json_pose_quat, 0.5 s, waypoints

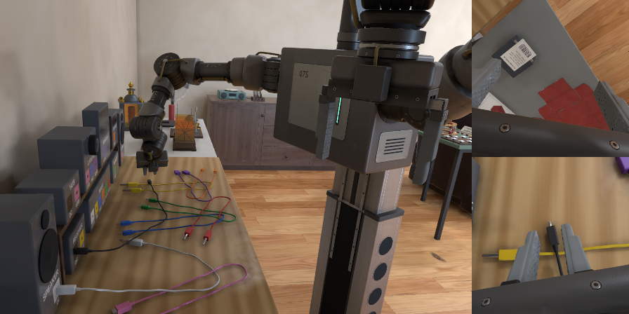R 387 -604 57, -11 -66 -74, -99 17 0, 27. L 413 397 414, 0 0 -100, -34 94 0, 110. Base. Camera 768 669 534, -49 -82 -29, -86 50 6
{"right": {"position": [0.387, -0.604, 0.057], "rotation": [0.275, 0.603, -0.713, 0.230], "gripper": 0.027}, "left": {"position": [0.413, 0.397, 0.414], "rotation": [0.002, 0.175, -0.985, 0.000], "gripper": 0.110}, "base": [0.000, 0.000, 0.000]}

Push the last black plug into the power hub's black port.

{"right": {"position": [0.387, -0.612, 0.016], "rotation": [0.272, 0.612, -0.705, 0.234]}, "left": {"position": [0.414, 0.397, 0.414]}}
